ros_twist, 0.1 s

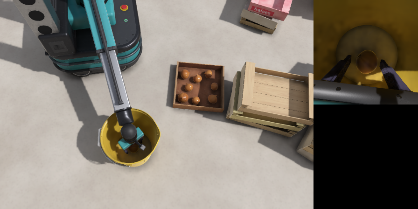R 150 -735 38, 0 0 -100, -87 -50 0, 86. Camera 221 -1122 1452, 6 40 -91, 99 -15 0

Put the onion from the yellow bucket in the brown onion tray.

twist: {linear: {x: 0.006, y: 0.006, z: -0.014}, angular: {x: 0.00, y: 0.00, z: 0.00}}
gripper: {position: 0.086}
